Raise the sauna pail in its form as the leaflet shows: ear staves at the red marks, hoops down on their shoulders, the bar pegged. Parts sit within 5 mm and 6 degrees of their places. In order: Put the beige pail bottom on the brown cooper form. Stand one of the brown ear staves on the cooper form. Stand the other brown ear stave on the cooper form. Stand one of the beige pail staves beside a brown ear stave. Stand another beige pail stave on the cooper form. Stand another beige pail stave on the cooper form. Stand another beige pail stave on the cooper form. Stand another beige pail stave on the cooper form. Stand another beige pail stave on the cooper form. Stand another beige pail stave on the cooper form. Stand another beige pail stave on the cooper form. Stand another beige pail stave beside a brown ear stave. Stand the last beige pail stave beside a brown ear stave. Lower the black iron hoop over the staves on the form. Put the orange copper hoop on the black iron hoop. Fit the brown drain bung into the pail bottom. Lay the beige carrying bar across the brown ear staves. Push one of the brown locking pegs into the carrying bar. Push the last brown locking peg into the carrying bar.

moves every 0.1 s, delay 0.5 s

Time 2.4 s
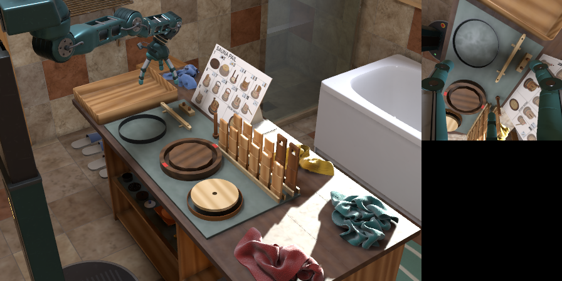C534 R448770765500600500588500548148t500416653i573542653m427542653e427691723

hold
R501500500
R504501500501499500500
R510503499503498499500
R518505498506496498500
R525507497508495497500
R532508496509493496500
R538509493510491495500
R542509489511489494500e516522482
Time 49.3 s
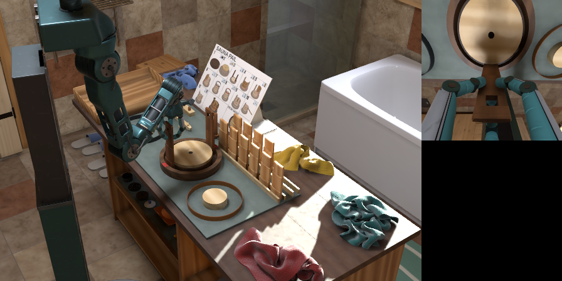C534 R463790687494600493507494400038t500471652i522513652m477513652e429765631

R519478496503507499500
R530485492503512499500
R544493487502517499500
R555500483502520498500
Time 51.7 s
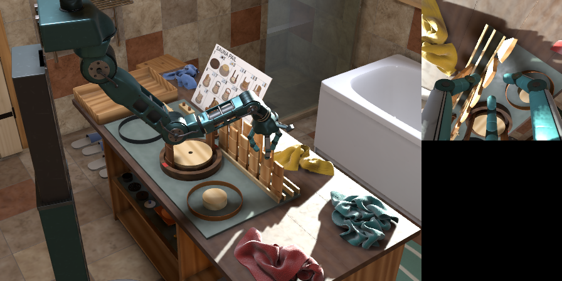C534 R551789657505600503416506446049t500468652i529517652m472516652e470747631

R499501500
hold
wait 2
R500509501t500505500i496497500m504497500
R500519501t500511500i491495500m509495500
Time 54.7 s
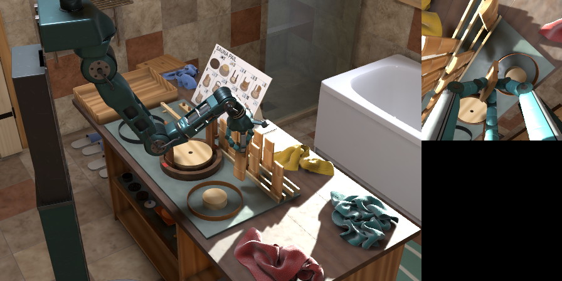C534 R521784656503600499425501434011t500483652i510506650m490506650e451759629

R439502520502488500500i497493497m503493497
R444504520503488501500i498493497m503493497
R457506516503491501500i498493497m502493497
R470507512502493501500t500514493i498493498m502493497
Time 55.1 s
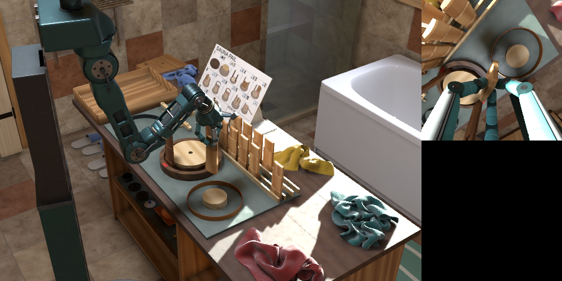C534 R495782663505600502437504422011t500483652i511506650m489506650e432765626

R483505508501496501500i499493498m502493497
R492502504i499493498m502493498
R497501502i499493498m501493498
Ri499493498m501493498
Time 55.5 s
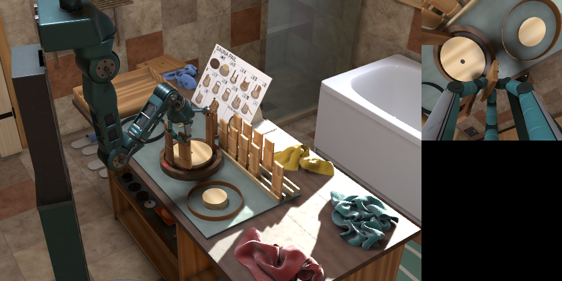C534 R472784671505600505450507413011t500483652i511506650m489506650e418766620

Ri499493498m501492498
Ri499493498m501492498
R501500500i499493498m501492498
R503503504499499500500i499493498m501492498
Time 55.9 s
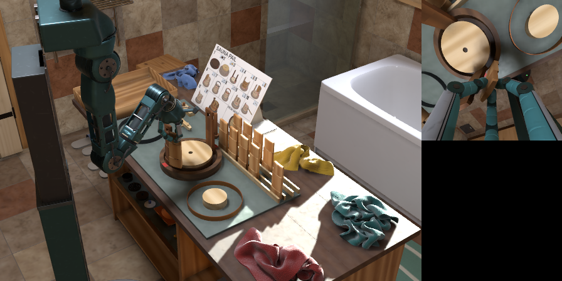C534 R467785673504600506453507412011t500483652i511506650m489506650e416766617

R505506508498499500500i499493498m501492498
R505508509i499493498m501492498
R503508506i499493498m501492498
R502507504i499493498m501492498
R501507502i499493498m501492498
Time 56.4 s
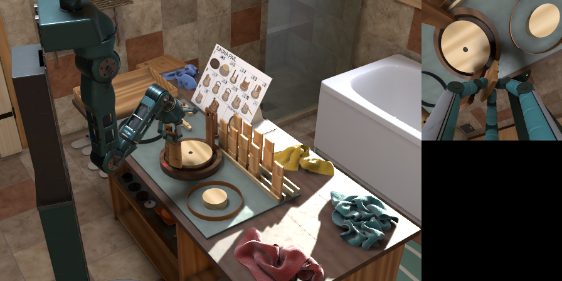C534 R467786673504600506454507412011t500483652i511506650m489506650e416766618

R500508501i499493498m501492498
R500510500i499493498m501492498
R500512500i499493498m501492498
R500512501i499493498m501492498
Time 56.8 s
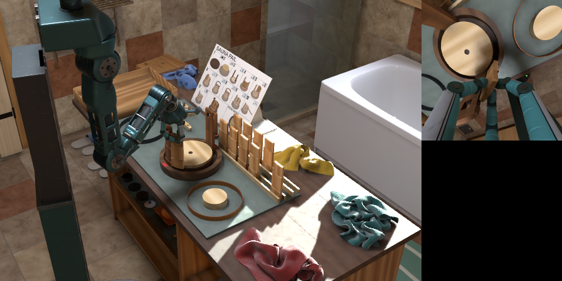C534 R469789676503600504454505411011t500483652i511506650m489506650e417766619

R500509501i499493498m501492498
R501506500i499493498m501492498
Ri499493498m501492498
R500501500i499493498m501492498
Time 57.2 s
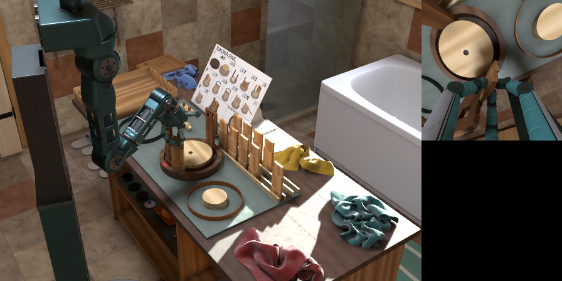C534 R469793676503600504454506411011t500483652i511506650m489506650e416766618

Ri499493498m501492498
Ri499493498m501492498
Rt500510495i499495499m502495499
Rt500504499i500498500m500498500
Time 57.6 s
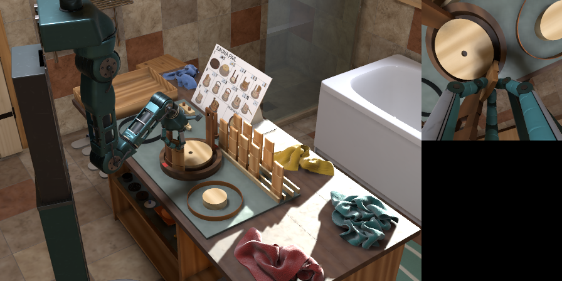C534 R469796677504600505454506411011t500483652i511506650m489506650e415766617

Rt500499500i501500500m499500500
Rt500499500i501501500m499501500
R500499500t500499499i502501500m498501500
R500490500t500499499i503502500m497502500
R500479500t500495499i506504500m493504500
R502472498500498499500t500488500i512507501m488507501
R506469496500494499500t500488501i513507502m487507502
R513471496499488498500
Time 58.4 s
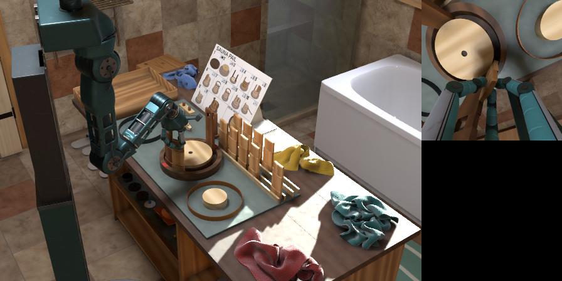C534 R469796677504600505454506411015t500481653i512507650m488507650e415766617

R521475500499482498500i505503501m495503501
R532478510499477498500
R540479521499473498500
R545481531499471498500
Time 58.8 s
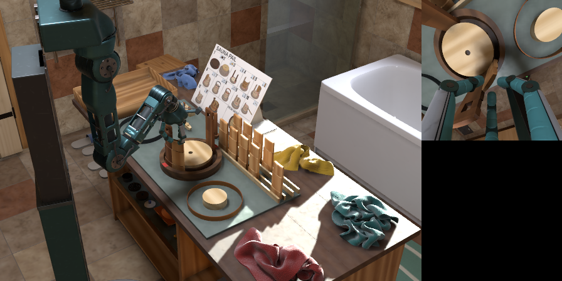C534 R470785676505600505458507410038t500470652i522513651m477513651e419766621

R548483537500470498500
R548486540500469498500
R546489541500468498500
R541495539499469498500
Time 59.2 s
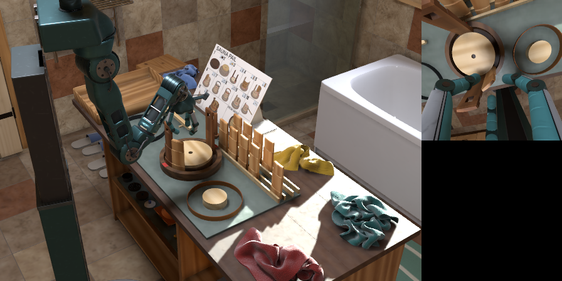C534 R482775680506600506488506401047t500467653i527516652m473516652e436763632

R536503536499471498500
R528513531498472498500
R519521526497473498500
R510529522497474498500
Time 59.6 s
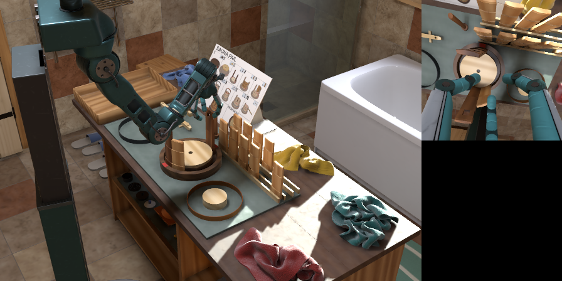C534 R502769696506600507533505406047t500467653i527516652m473516652e459751646

R503535518497475498500
R498533511497479498500
R495527506498485499500
R496518503499492499500
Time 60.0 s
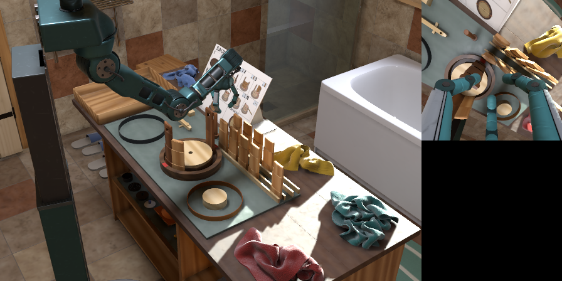C534 R514774710505600506569501427047t500467653i527516652m473516652e472736657

R497510501500496500500
hold
R500500499500500500500
hold
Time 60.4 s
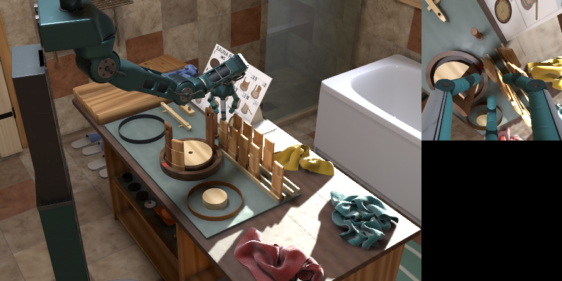C534 R514787715505600504587497451047t500467653i527516652m473516652e474728664

hold
R500510500t500504499i498499500m502499500
R499520499501500499500t500510499i493496500m507496500
R499524499t500513500i490494500m510494500
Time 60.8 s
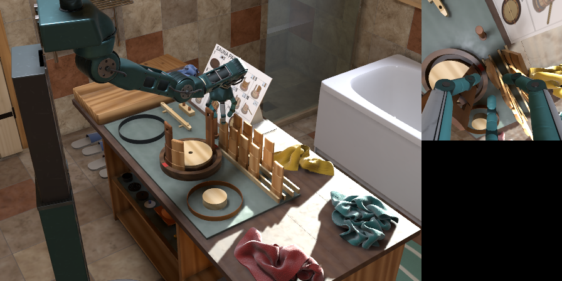C534 R513789716505600504589497454047t500467653i527516652m473516652e474727665

R500521499t500511500i490494500m510494500
R500512500501500500500t500507500i493496500m507496500
Rt500504499i495497498m505497498
Rt500501500i499499500m502499500
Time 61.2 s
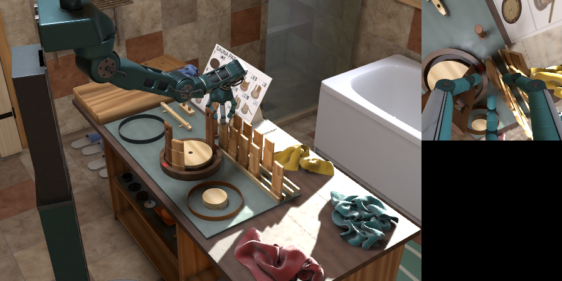C534 R513793716506600504589497454041t500472652i525515652m475515652e474727664

Ri499499500m501499500
Rt500504498i494497497m506497497
R500500500t500509496i489493494m511494494
Rt500510495i487492493m512493493
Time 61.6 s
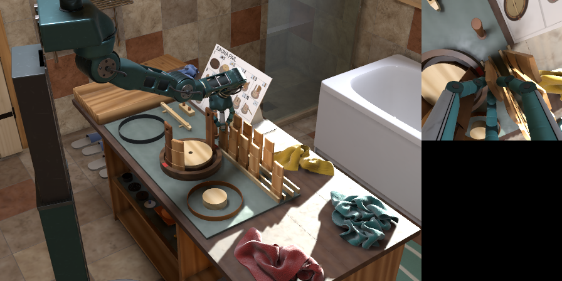C534 R513799715506600505589497454019t500483652i516509652m485509652e475727664

R500498500m510495495
R500489500t500505497i486492492m508496496
R500478501t500504498i487492493
R501468506500502501500m507497497
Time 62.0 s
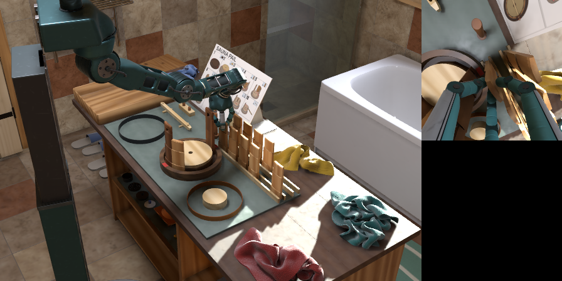C534 R513799715506600505589497454014t500485651i515508652m488507651e475727664

R500462512501503502500m507497497
R494460517501504502500m507497497
R486463520500506503500m507498496
R475469522500509504500i486492492m507498496
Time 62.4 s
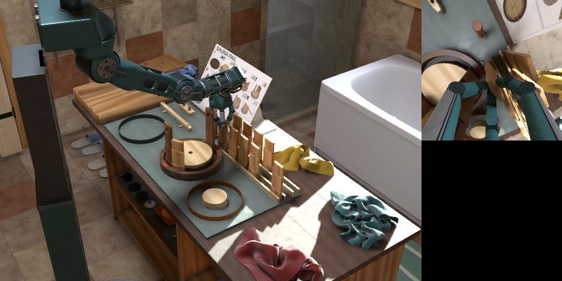C534 R513794716506600505589497454011t500488650i515509652m490506650e474728664

R468475521500512503500m507498496
R463485516501515502500m507498496
R461493509501518500500m508499497
R455501498499523500500m508499497
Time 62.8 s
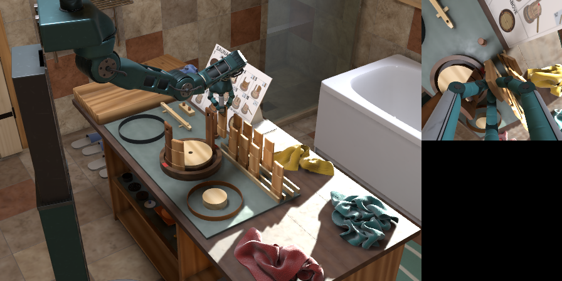C534 R511779722503600506586500449011t500488650i515509652m490506650e474726667

R449506489498527499500t501504499m508499497
R445511480498531499500t501504499m508499497
R445515474497532499500m508500497
R448518472497531499500t501504498m508500497
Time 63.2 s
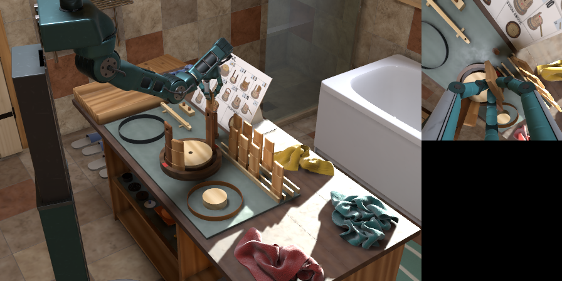C534 R496771729502600506573503432011t500488650i515509652m490506650e464734668

R455520474498527499500t501504498m508500497
R467519479499521499500t501504498m508500497
R478517485499514500500t501503498m508500496
R488511491499508500500t501503498i485491491m508501496
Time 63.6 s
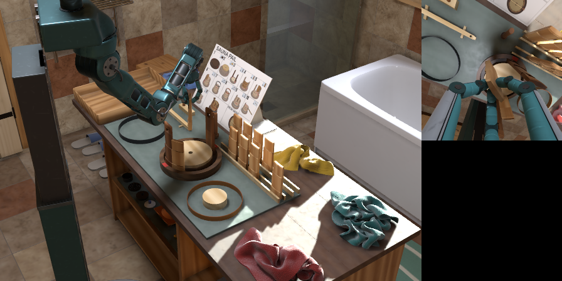C534 R474776721505600501538499408011t500488651i515509652m490506650e445752658

R494506496499504500500t501503498m508501496
Rt501503498m508501497
Rt501503498m508501497
Rt501503499m507501498
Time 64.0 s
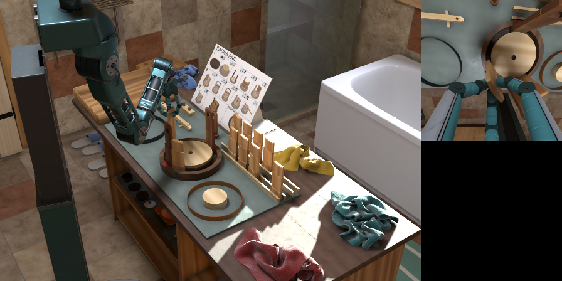C534 R459784712506600497508497400011t500488650i515509652m490506650e431761646

Rt501503499m507501498
R500500499501500500500t501503499m507502498
R500504499502500500500t501503499i485491491m508502497
R501508498503500499500t501503499m508502497
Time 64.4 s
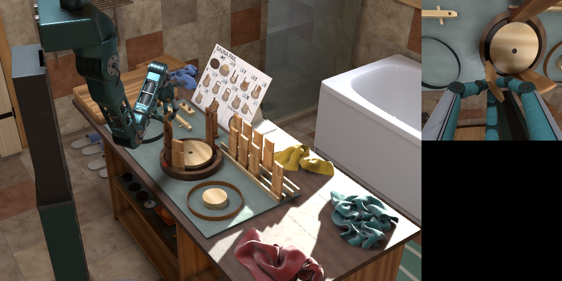C534 R457785711506600496504496400011t500488650i515508652m490506650e430762644

R501510498t501503499m507502498
R502508499t501503499i485491491m507502498
R502507499t501503499i485491491m507502498
R501507499t501503499i485491491m507502498
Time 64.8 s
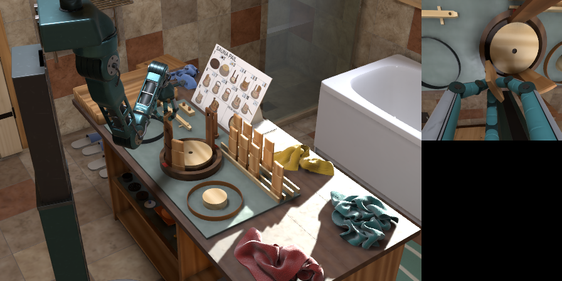C534 R457786710506600498504497400011t500488650i515508652m490506650e430762643

R501509500t501503499i485491491m507502498
R501510500t501503498m507502497
R501511499t501503498m507502497
R500511499t501503498m507502497
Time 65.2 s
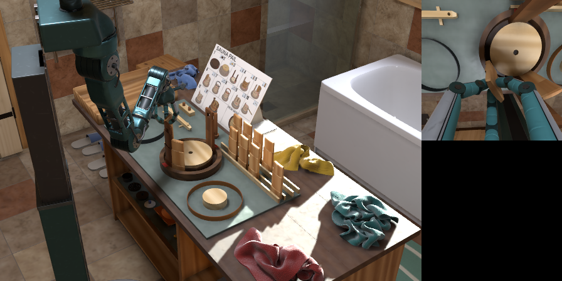C534 R458790710507600499504499400011t500488651i515508652m490506650e429763641

R500509499t501503499m507503498
R500505500t501503499m507503498
Rt501503498i484491490m507503498
Rt501503498m507503498
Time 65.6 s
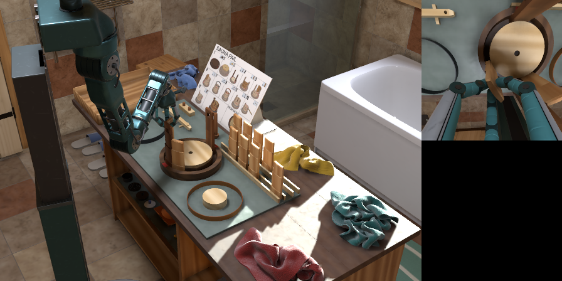C534 R458794710507600499504499400011t500488650i515508652m490506650e428763639

Rt501503498m507503498
Rt501503499m507503498
R500501500t501502500i488493494m505501499
Rt500501500i496497498m502501500
Rt500499500i501500500m499500500
